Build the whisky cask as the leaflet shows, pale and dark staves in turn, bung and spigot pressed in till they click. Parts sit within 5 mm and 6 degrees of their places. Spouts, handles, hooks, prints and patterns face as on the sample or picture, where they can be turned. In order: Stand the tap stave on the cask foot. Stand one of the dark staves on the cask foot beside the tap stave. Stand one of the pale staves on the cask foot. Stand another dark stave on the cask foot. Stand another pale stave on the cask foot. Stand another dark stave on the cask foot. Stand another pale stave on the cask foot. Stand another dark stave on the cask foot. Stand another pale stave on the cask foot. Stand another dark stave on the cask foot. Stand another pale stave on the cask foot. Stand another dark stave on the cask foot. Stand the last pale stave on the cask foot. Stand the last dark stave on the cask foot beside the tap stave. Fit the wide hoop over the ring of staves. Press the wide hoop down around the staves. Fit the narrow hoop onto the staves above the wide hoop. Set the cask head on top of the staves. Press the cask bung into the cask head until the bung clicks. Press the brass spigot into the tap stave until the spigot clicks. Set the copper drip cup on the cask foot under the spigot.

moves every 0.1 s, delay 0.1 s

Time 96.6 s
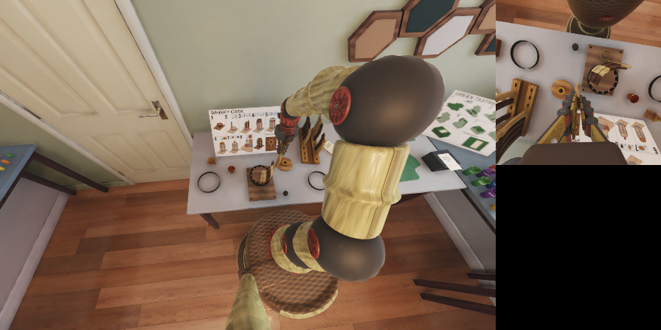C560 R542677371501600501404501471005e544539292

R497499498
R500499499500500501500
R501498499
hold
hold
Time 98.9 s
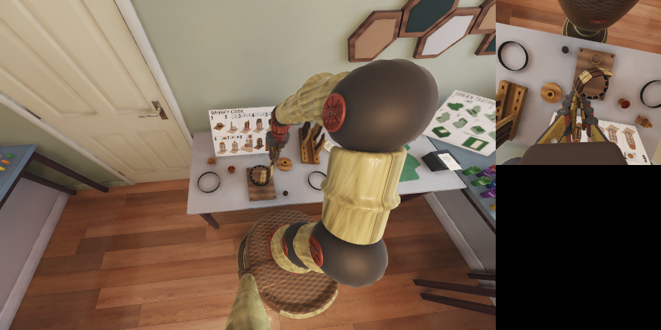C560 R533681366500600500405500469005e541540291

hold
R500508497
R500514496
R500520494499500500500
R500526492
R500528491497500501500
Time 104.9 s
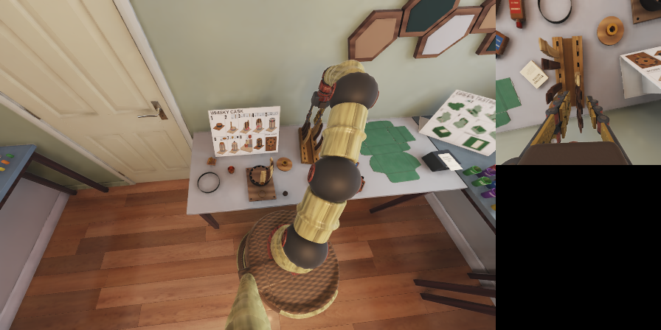C561 R598687434500600499400500509034e570575343

hold
hold
R498498497
R498497497
hold
hold
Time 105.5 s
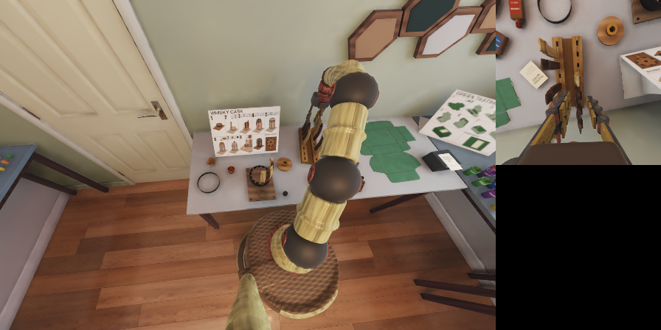C561 R597687434500600500400500509034e569574342

hold
R499507499501500500466
R498514499
R498515498
R499508499
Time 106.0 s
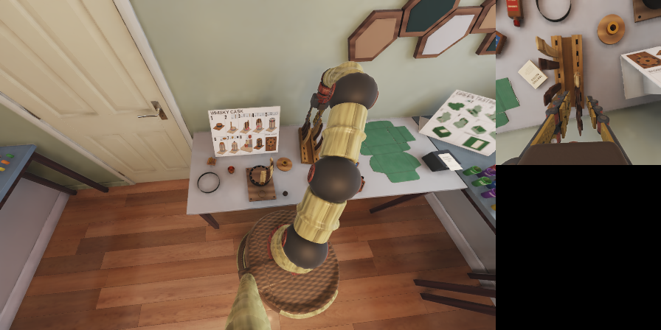C560 R597690434500600500400500509034e570576343

R499503498
hold
hold
hold
hold
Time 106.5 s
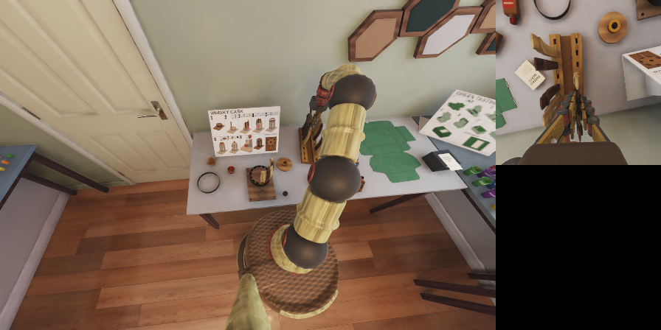C561 R597693434500600500400500509007e570577343

hold
hold
R499489499
R499478499
R495468499
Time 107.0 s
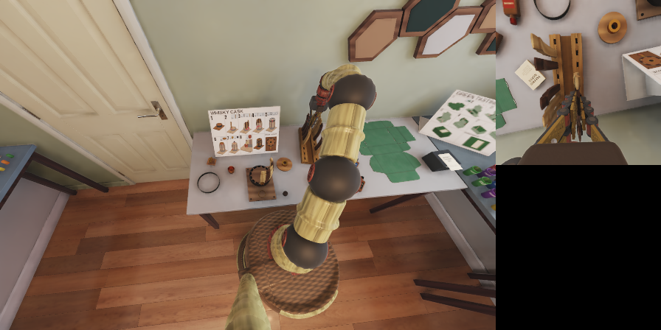C561 R597692434500600500400500509006e570576343

R489466499
R478469499500499500500
R470477497500498500500
R465486487499494500500
R465492476499490500500
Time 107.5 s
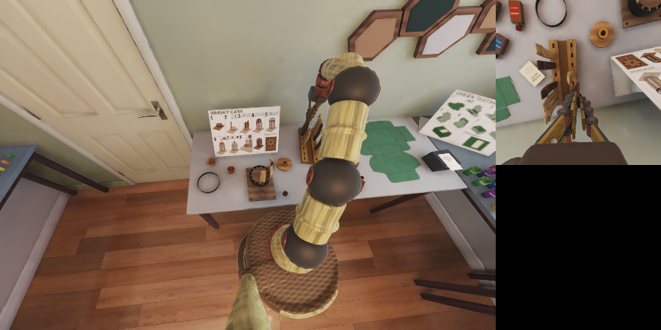C561 R589678434500600501400500507005e565569339

R463496464500486501500
R461497457500483501500
R459498454500481500500
R458499454499481500500
R458500455499481501500
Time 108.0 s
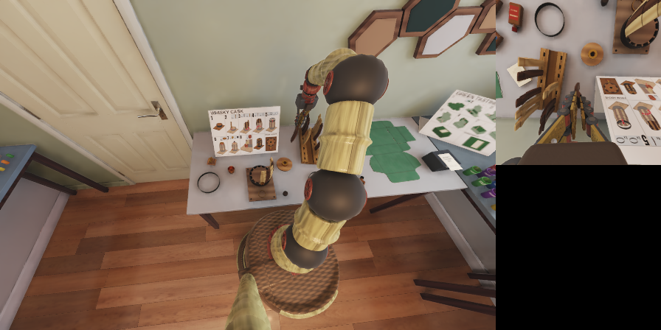C560 R570676417500600501402501481005e555556325

R458500455499481501500
R458500454499482500500
R458499454499482500500
R459499455499482501500
R462499458499482501500
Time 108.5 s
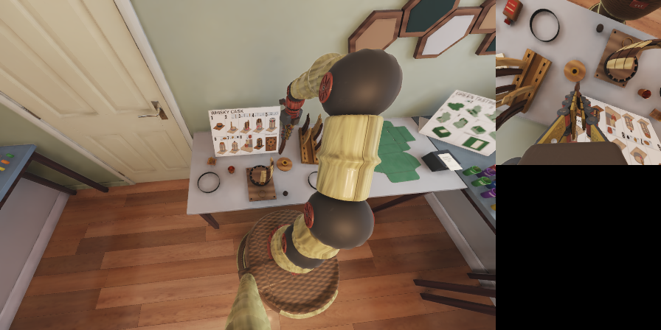C560 R549677393501600501413501450005e546546308

R469500465499485501500
R477499474499489501500
R486499485499494501500
R493499492500497500500
hold
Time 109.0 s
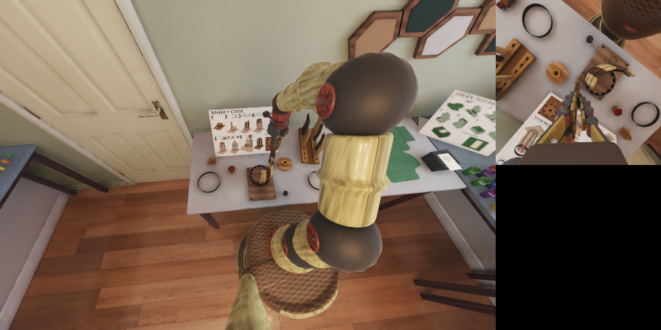C560 R534678378500600500427500431005e541541298

hold
hold
hold
hold
R502499500
R503499500
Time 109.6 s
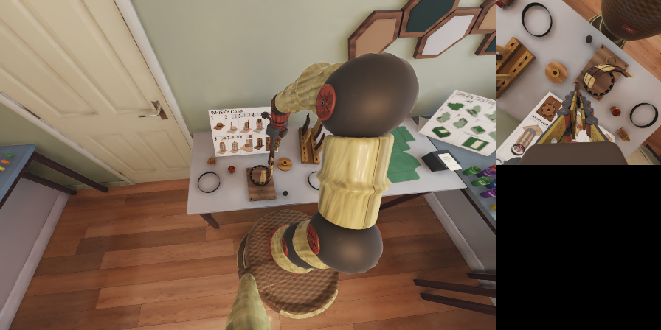C560 R534678377500600501428501431005e541541297

hold
hold
hold
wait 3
R496499492
R492501485
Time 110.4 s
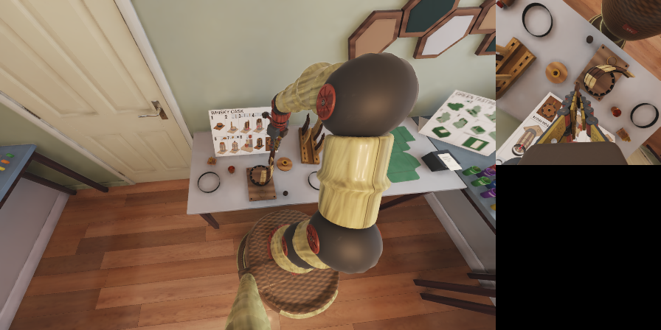C560 R534678378500600501428501431005e541541297

R490502482
R491502484500500501500
R495504490
R499505496
R501506499
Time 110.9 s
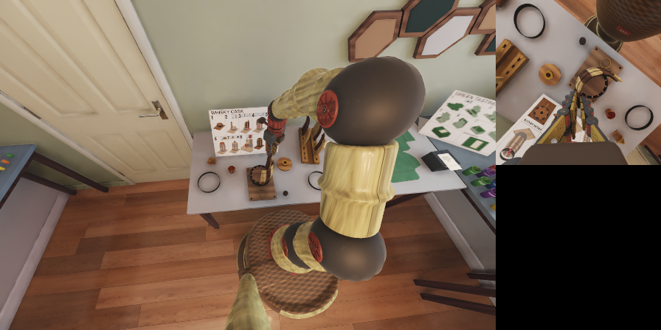C560 R530680371500600501428501431005e540540294

R501505500
hold
hold
R500508496
R500513495
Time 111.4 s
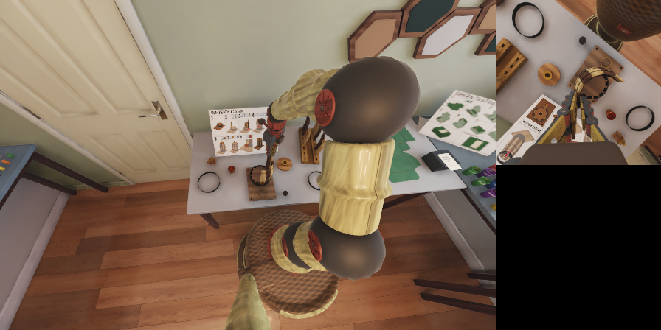C560 R530681371500600501428500431005e540541295

R500519493499500501500
R500525492498500501500
R501528492
R501528491
hold
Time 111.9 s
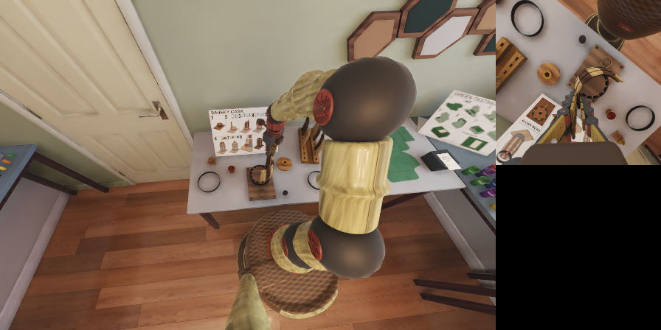C560 R529682373500600502428501431006e539542297

hold
hold
R502527492
R502528492
R502525491496500500500
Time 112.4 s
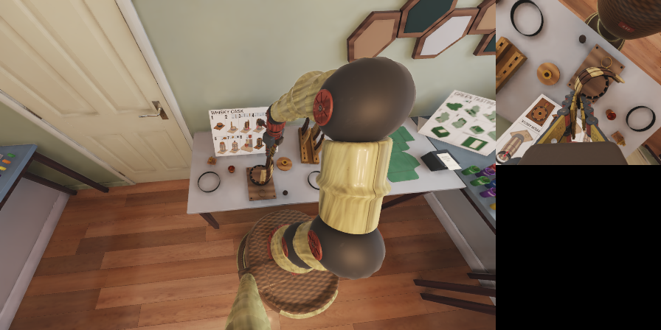C560 R529684372500600502428501430005e539542298

R501524491
hold
hold
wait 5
R501526492
R501529492
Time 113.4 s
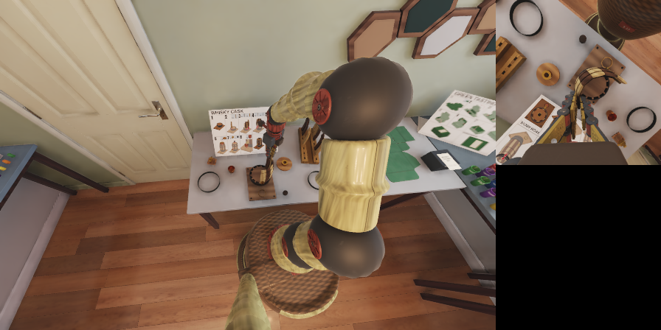C560 R529684372500600502428501430005e539542298

R501529492497499500500
hold
hold
hold
R501523491
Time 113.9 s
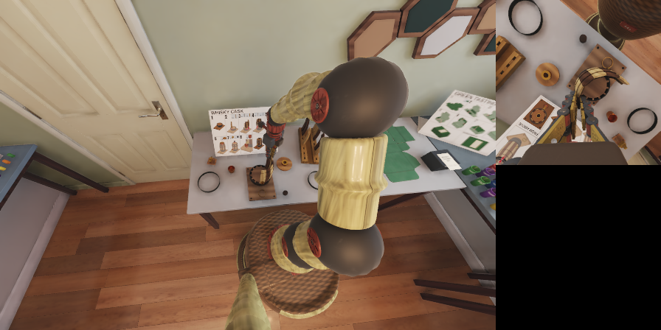C560 R530686372500600502428501430005e539543299

hold
hold
hold
hold
R501523491
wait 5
R501525492
R501528492
hold
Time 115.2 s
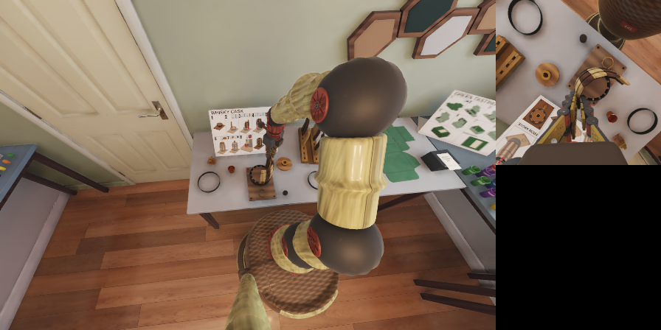C560 R530686372500600501429501430005e539543300

R501528492
hold
hold
R501522493498500500528
R501516495
R501509496499501500500
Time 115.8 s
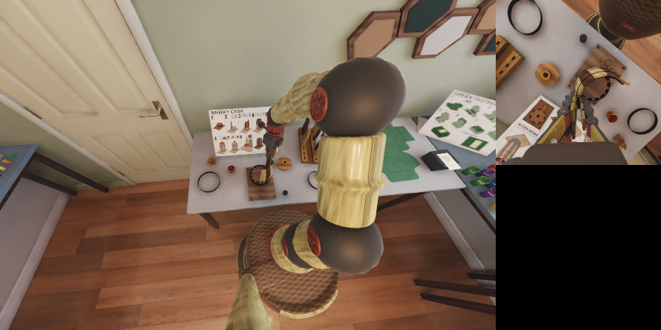C560 R530687372499600501429500430005e539543300

R500503497
R501500499
R502497500501500500500
hold
hold
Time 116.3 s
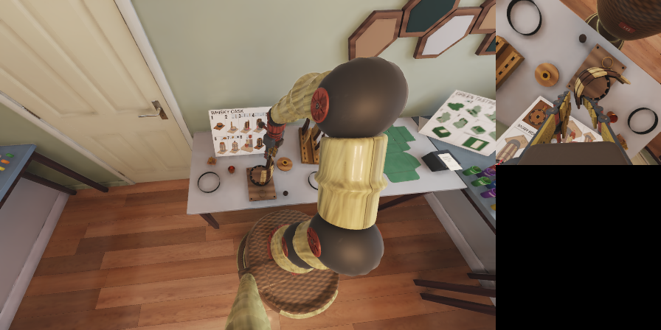C560 R530687371499600501428500431033e540543298

hold
hold
hold
hold
R500490499
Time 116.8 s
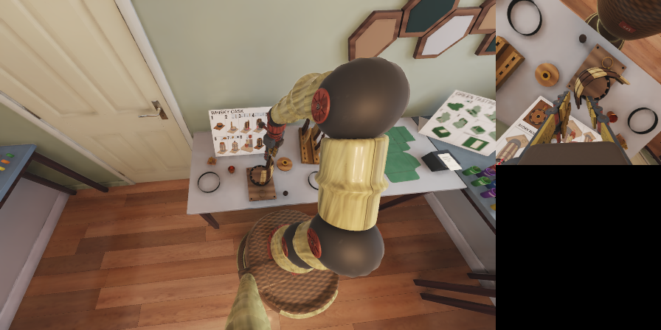C560 R530687371499600501428500431034e540543297

R501481499499500500500
R504476502499501500500
R509479505499503500500
R517486513499506500500
R525494520499509500500
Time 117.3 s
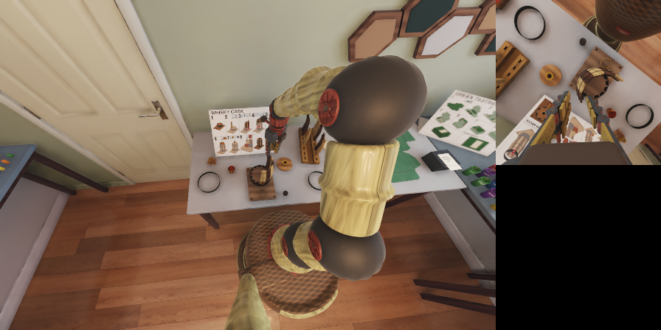C560 R532678373499600500426500433034e541540294

R535500527500512500500
R542500533500515500500
R547500535500516499500
R548500535501517499500
R547499535501517499500
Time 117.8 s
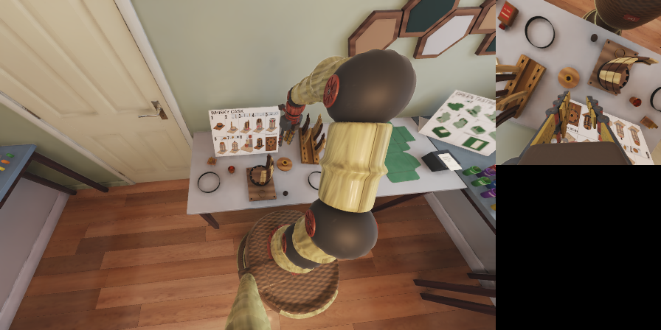C560 R552678388499600499412499452034e546544305

R546499536501517499500
R546499536500517499500
R546500536500517499500
R546500536501516499500
R545502535501516499500
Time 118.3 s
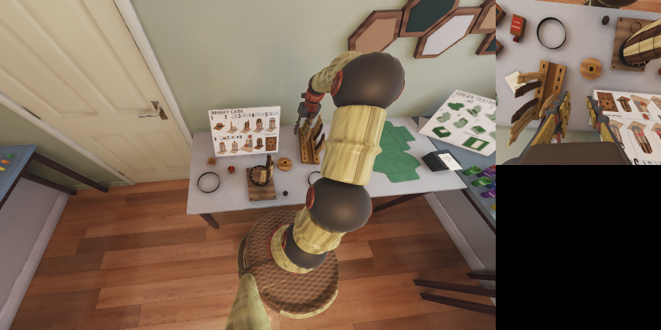C560 R575678407499600498402498481034e556552320

R543508533501516499500
R538516530501514499500
R528519522501510499500
R518517515501507499500
R509510507501504498500
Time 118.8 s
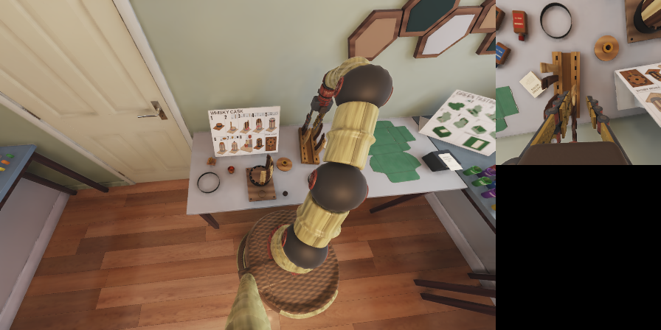C561 R594685422498600498400498505034e567565333

R504504503501502499500
R501500500501501499500
hold
R499499499
hold
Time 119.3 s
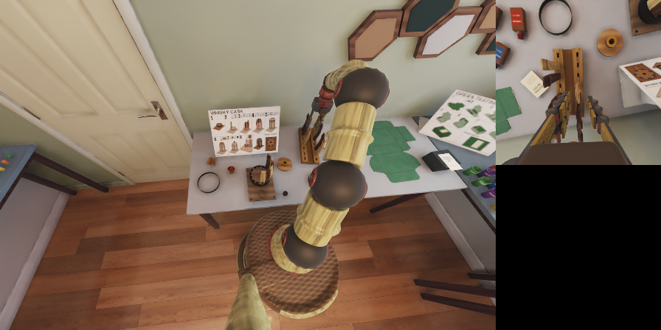C560 R596687424500600499400500508034e569568336

hold
hold
R498498498
R497498498
hold
hold
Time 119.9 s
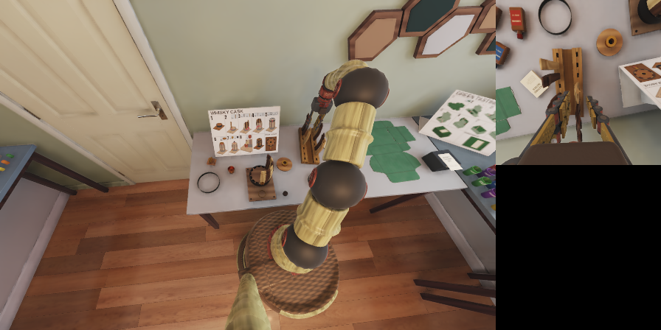C560 R596688424500600499400500508034e568568336

hold
R500505498501500500466
R501512498
R501513498
R500508499
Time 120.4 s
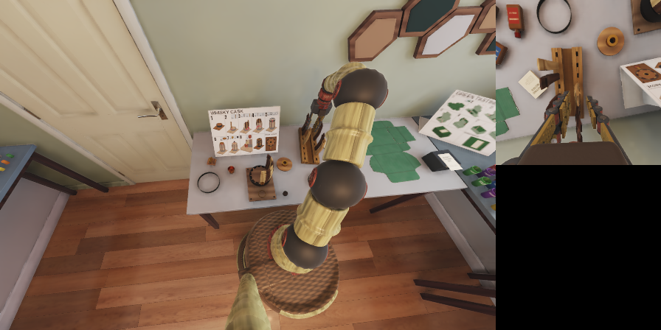C560 R596691424500600500400500508031e569569337

hold
R499499498
hold
hold
hold
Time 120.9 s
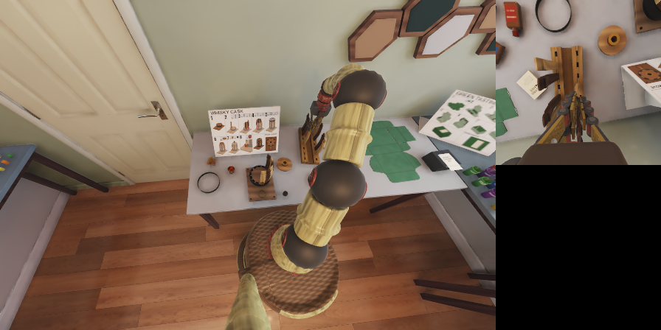C560 R596693424500600500400500508006e569570337

hold
hold
hold
R499488498
R499477498
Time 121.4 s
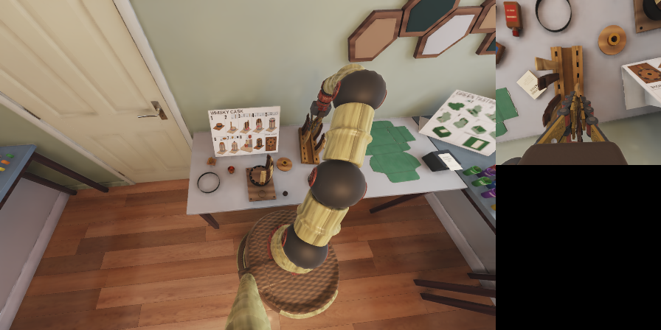C561 R596693424500600500400500508005e569570337

R497463497500499500500
R492460494500496500500
R480467488500490500500
R468480480500484500500
R456492474500479500500
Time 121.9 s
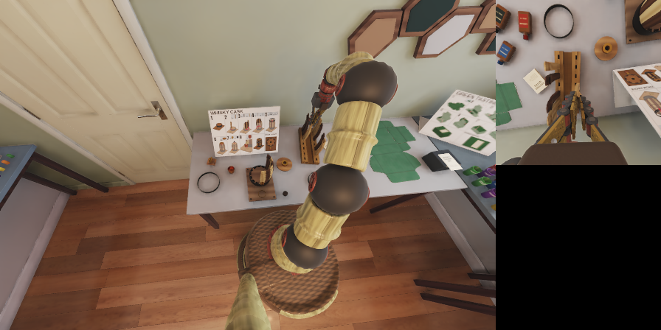C560 R591677421500600500400500498005e565562331

R450496470500475500500
R446499467499472500500
R446499466499472501500
R445500466499472501500
R445500467499472501500
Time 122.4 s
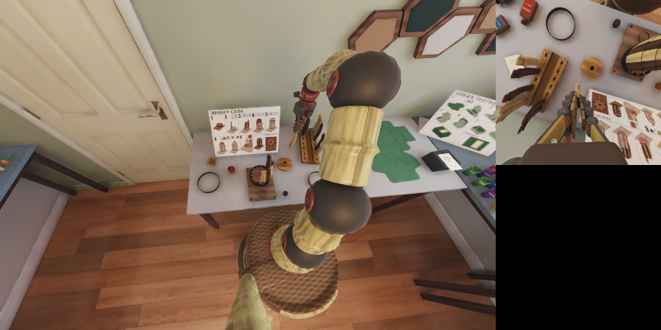C560 R565676405500600501411501454005e554551319

R445499467499472501500
R445499467500472501500
R446499467500472501500
R449499468499473501500
R458500473499478501500
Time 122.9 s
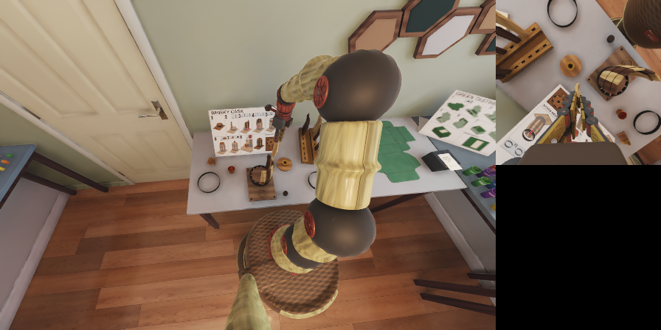C560 R538677389500600501445501416005e543545306

R468500481499483501500
R481499489500490501500
R491498494500495501500
R498498497
hold
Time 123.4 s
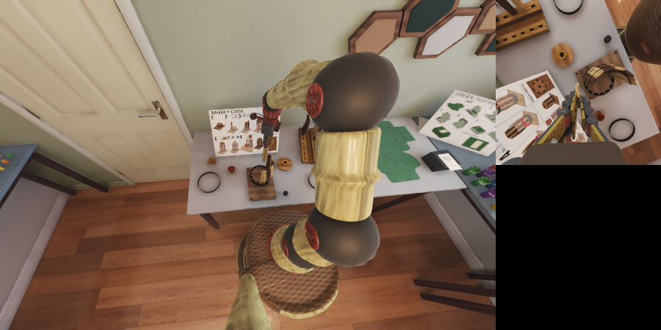C560 R525677382500600500465500406005e538543300

R501499499500500500500
hold
hold
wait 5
R502499500
R503499500
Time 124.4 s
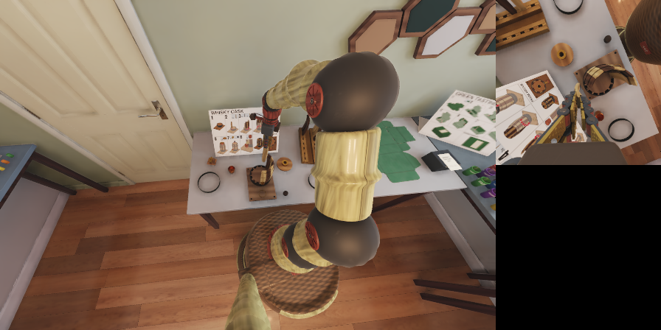C560 R525677381500600500465500406005e538543300

hold
R501498499
hold
R500498498
R500500491
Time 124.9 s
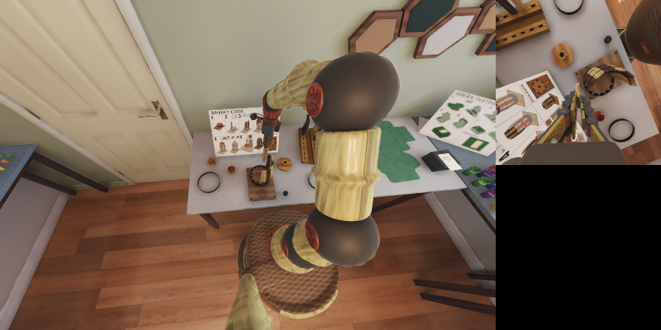C560 R526677382500600500465500406005e538543301

R499501484
R499502480
R499503482
R499505489
R500506496
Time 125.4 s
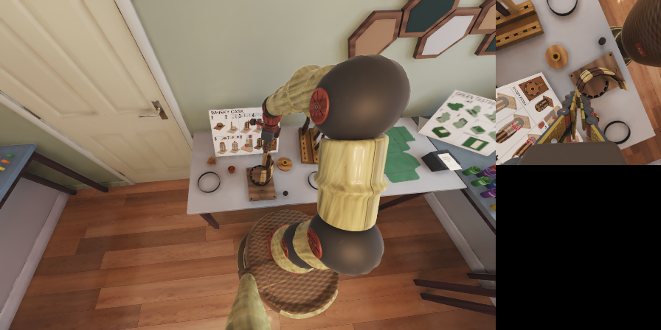C560 R525679374500600501465501406005e538541297

R501505500
R501505500
hold
hold
R501507496
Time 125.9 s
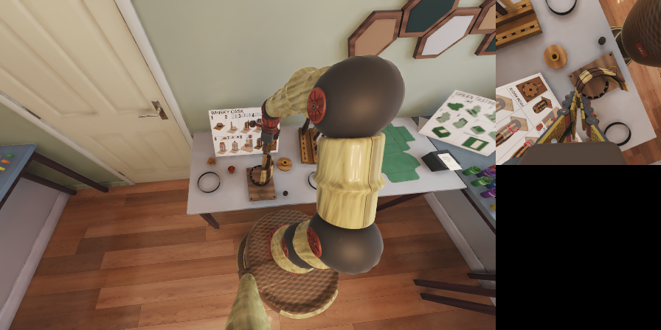C560 R525681375500600500465500406005e538542298

R501513495499500500500
R501519492
R501525491498500500500
R501528491
R502528491
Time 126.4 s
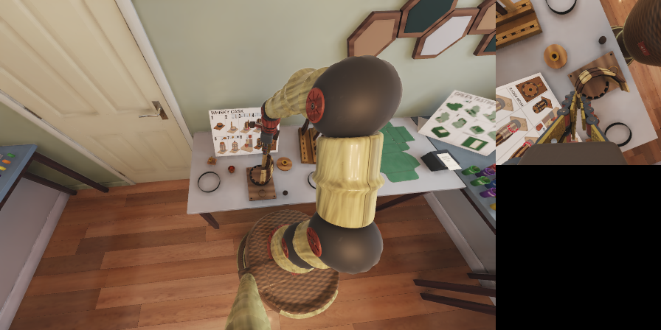C560 R524682376500600502465502406006e538543300

hold
R502528492496500500500
hold
hold
hold
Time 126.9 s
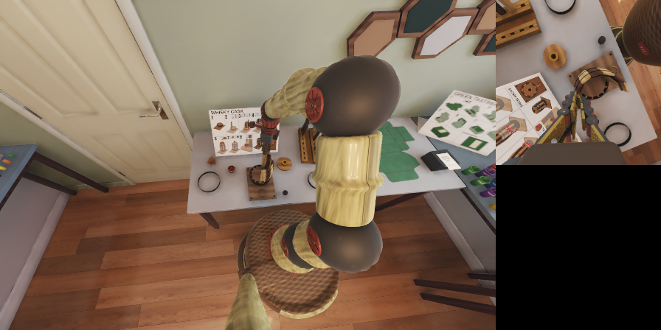C560 R524682376500600501465501406005e537543301

hold
R503528492
R503529491497500500500
hold
R503529492497500500500
hold
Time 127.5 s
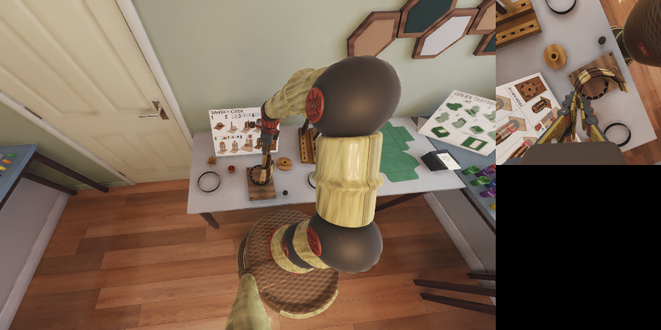C560 R524682376500600502465501406005e538543301

hold
hold
hold
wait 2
R503528492
hold
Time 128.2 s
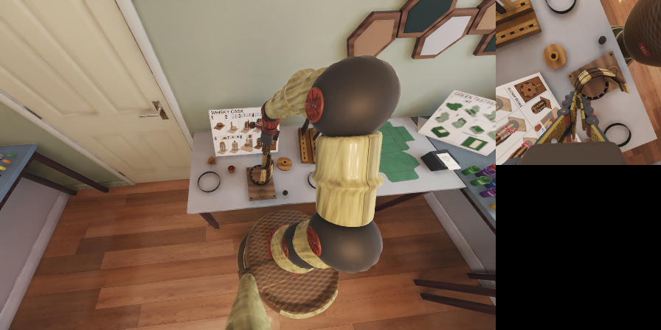C560 R524683376500600501465501406005e538543301

hold
R502527492
R502529492497499500500
hold
hold
R501529491
